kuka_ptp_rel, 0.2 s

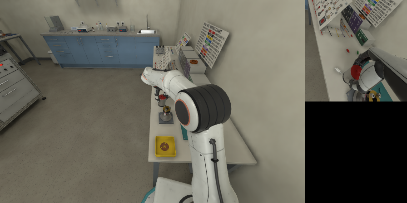R joints -32 28 85 -60 70 71, 683 251 107, 1 1 -100, 78 -63 0, 52, tips 21 29 177, 33 102 178, 9 102 178, -14 58 82, -31 59 74. Torso joints 459. Camera 23 177 682, 72 17 -68, 23 -97 0

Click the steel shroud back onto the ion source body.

PTP_REL {A1 -0.77, A2 0.02, A3 -5.74, A4 -2.58, A5 12.23, A6 -0.89}
GRIP(37.0)
SET_little({little_x -0.3, little_y 0.6, little_z -1.5})
